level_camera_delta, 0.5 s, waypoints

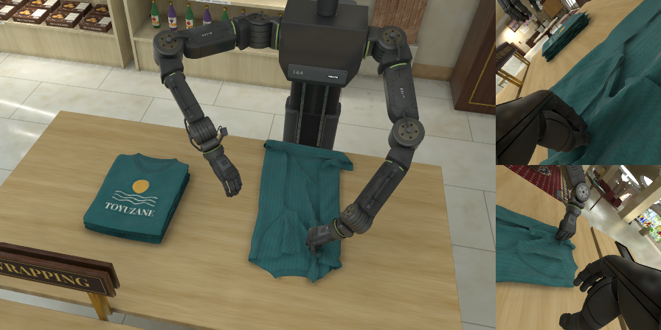R -42 1062 957, 0 100 0, 71 0 -70, 41, tips 13 12 104, 18 66 105, 3 66 105, -11 67 103, -23 69 92. L 234 1221 844, -1 100 0, 99 1 -14, 0, tips 13 -32 105, 18 -45 106, 4 -44 106, -11 -38 102, -23 -40 92. Base. Camera 2055, 1 71 70, 100 -1 0

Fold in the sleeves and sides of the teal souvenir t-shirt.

R500500500500500500499t500499500i500499500m500500500r500500500 L501517499499499499500t506463478i498521489m500513493r500500500l500500500 B500500500
